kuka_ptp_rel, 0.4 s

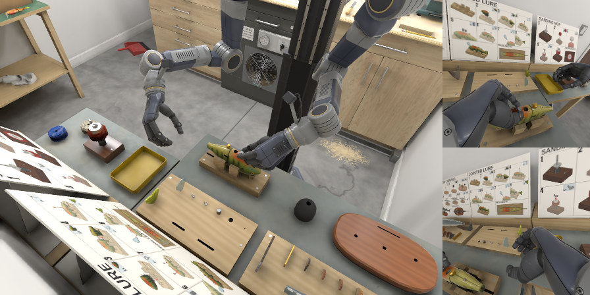R joints 48 9 -26 91 57 -75 -7, 482 -181 986, 0 75 -67, 100 0 0, 38, tips 15 20 124, 21 73 125, 4 73 125, -13 74 121, -28 76 110. L joints 60 -20 -50 106 37 -64 -7, 415 23 975, 0 -74 -67, -100 0 0, 2, tips 15 -34 125, 16 -59 127, 6 -44 66, -10 -42 59, -22 -40 53. Torso joints 725. Base. Camera 878 237 1569, -56 -35 -75, -55 84 2

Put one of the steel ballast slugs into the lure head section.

R: PTP_REL {A1 -0.04, A2 0.03, A3 -0.03, A4 -0.02, A5 -0.02, A6 0.04, A7 0.06}
R: GRIP(38.4)
L: PTP_REL {A1 0.89, A2 5.02, A3 -4.54, A4 2.81, A5 -2.31, A6 -2.21, A7 7.75}
L: GRIP(14.2)
L: SET_thumb({thumb_x -0.2, thumb_y 7.7, thumb_z 0.2})
L: SET_index({index_x -0.9, index_y -9.7, index_z -0.1})
L: SET_middle({middle_x 0.1, middle_y -0.1, middle_z 1.3})
L: SET_ring({ring_x 0.0, ring_y 0.1, ring_z 2.7})
L: SET_little({little_x -0.3, little_y 0.4, little_z 2.3})
